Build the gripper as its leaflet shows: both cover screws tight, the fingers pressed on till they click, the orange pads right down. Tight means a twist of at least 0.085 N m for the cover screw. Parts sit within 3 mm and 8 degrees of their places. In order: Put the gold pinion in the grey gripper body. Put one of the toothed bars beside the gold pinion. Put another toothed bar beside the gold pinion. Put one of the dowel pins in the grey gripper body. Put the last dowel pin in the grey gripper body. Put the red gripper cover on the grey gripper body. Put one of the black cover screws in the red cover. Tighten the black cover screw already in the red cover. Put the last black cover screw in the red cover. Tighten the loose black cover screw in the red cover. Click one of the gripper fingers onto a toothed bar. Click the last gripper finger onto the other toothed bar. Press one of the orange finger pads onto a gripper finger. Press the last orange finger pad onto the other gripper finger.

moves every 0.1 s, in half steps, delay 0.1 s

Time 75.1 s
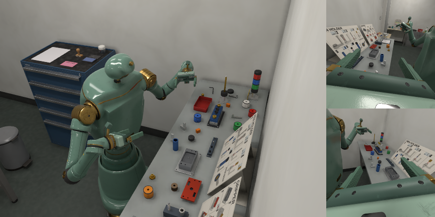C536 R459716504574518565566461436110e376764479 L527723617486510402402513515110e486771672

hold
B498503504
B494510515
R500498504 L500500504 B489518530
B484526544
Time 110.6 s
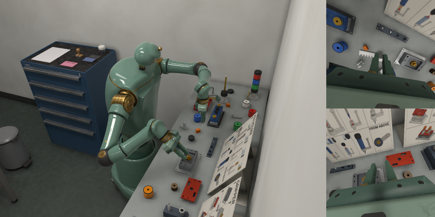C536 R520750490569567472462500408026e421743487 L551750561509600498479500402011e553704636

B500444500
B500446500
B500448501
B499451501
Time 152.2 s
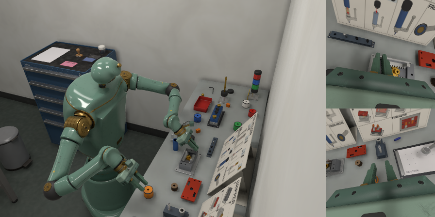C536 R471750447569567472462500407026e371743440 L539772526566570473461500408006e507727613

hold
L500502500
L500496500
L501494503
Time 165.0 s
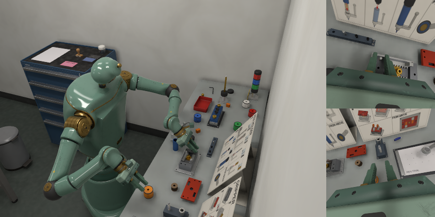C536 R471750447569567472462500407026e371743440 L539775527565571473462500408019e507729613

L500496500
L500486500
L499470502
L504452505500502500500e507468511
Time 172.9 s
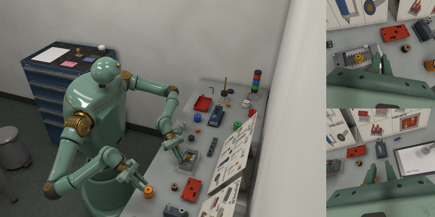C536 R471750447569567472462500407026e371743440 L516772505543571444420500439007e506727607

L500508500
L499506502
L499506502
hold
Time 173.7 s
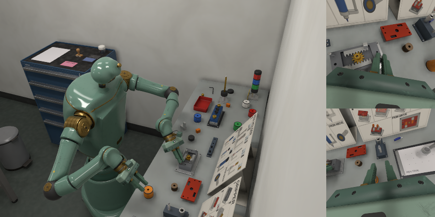C536 R471750447569567472462500407026e371743440 L516773505543571444420500439007e505728607

hold
L499500502
L497502501
L497504501
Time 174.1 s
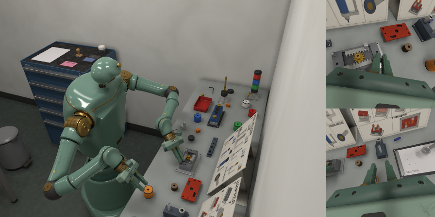C536 R471750447569567472462500407026e371743440 L516773505543571444421500439007e505728607

L500506500
L500508500
hold
L500510500
hold
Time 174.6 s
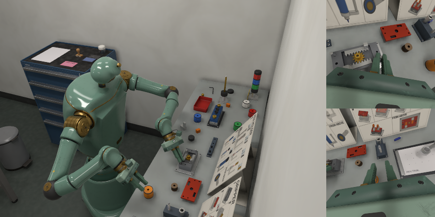C536 R471750447569567472462500407026e371743440 L516773505543570443420500439007e505729607

hold
L500502500
L500494500
hold
L498494499
L498500499
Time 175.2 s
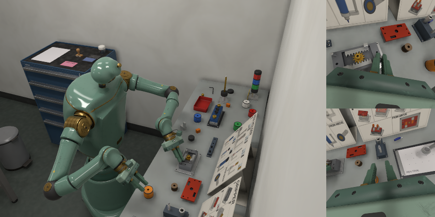C536 R471750447569567472462500407026e371743440 L516773505543571444420500439007e505728607

hold
L500504500
L500506500
L499506502
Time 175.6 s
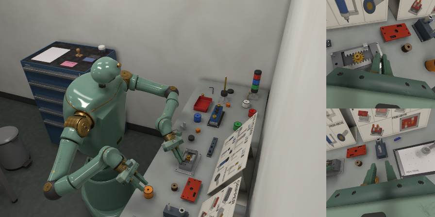C536 R471750447569567472462500407026e371743440 L516773505543571444420500439007e505729606

L497506501
hold
hold
hold
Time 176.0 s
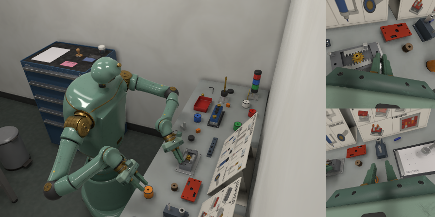C536 R471750447569567472462500407026e371743440 L516774505543571444421500439007e505729606

L497502501
L499504502
L499508502
L499510502
L497508501
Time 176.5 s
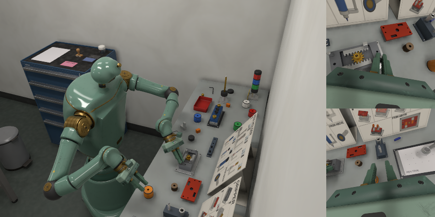C536 R471750447569567472462500407026e371743440 L516776505543571444420500439007e505730607

L497506501
hold
hold
L497504501
L497500501501500503514
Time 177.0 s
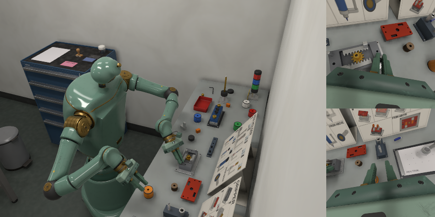C536 R471750447569567472462500407026e371743440 L516776505543570444421500439007e505730607

L497500501501500503512
hold
L500498500
R500496500500500500540 L500496500
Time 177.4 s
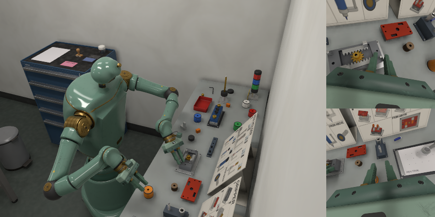C536 R471750447569567472462500407026e371743440 L516776505543571444421500439019e505730606

R499478497500502500540 L500482500
R499460494500506500540 L499462502
R499454486501516503540 L499432502500496500500
R501460475502528504536 L501406503500492500500
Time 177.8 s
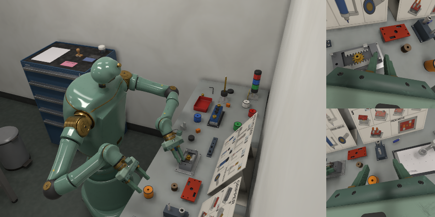C536 R471743445567567469457500410097e373737437 L516768505543571444421499438019e506725606

R499476467502536504500 L499392502502490501500
R499492464502538504500 L499388502502488501500
R499498464501538503500 L499386502502486501500
R500500465502538504500 L501386503502486501500
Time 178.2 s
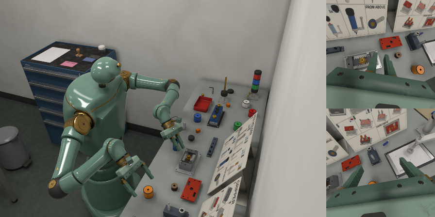C536 R471740437554570453435500424103e382734435 L516745505548571449427500432019e507711604

R499500467502540504500 L501384506502488501500
R498500466502540504500 L500386512502488501500
R497500467503538502500 L498394529502486501500
R497498467503538502500 L498402548502484501500
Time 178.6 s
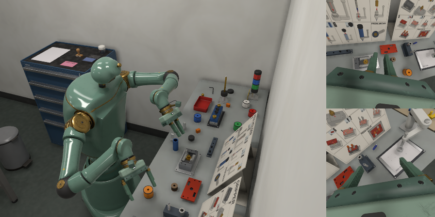C536 R471741430538572442416500446103e391733435 L516721508552572454434500425019e505694603

R499498476502532501500 L499422574502484501500
R499498483502522501500 L501446594502484501500
R498500492502512501500 L500470608502486501500
L500486615502488501500
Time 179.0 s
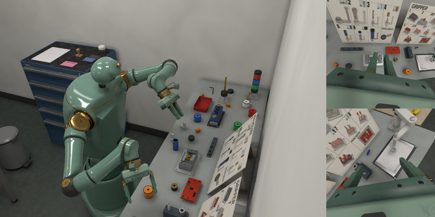C536 R471741426526573437408500462103e395731435 L516708526557572460443499418019e504683617

L500496618502488501500
L499502619503488502500
L499504617503488502500
L500502618502488501500
